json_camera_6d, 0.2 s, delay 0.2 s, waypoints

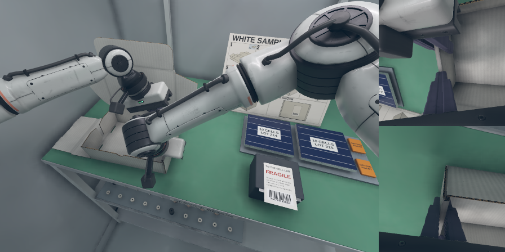R -64 82 568, 9 24 97, -98 -17 14, 9. L -59 9 560, 40 60 69, -90 11 43, 0. Base. Head 0 48. Camera 1372, 0 -67 -74
{"right": {"position": [-0.064, 0.082, 0.568], "rotation": [-0.194, 0.956, -0.219, -0.977, -0.167, 0.135], "gripper": 0.009}, "left": {"position": [-0.059, 0.009, 0.560], "rotation": [-0.176, 0.795, -0.580, -0.898, 0.112, 0.426], "gripper": 0.000}, "base": [0.000, 0.000, 0.000], "head": [-0.001, 0.836]}

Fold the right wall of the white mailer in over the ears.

{"right": {"position": [-0.051, 0.082, 0.573], "rotation": [-0.194, 0.952, -0.236, -0.976, -0.164, 0.141], "gripper": 0.005}, "left": {"position": [-0.092, -0.012, 0.553], "rotation": [-0.183, 0.791, -0.583, -0.906, 0.094, 0.412], "gripper": 0.000}, "base": [0.000, 0.000, 0.000], "head": [-0.003, 0.831]}
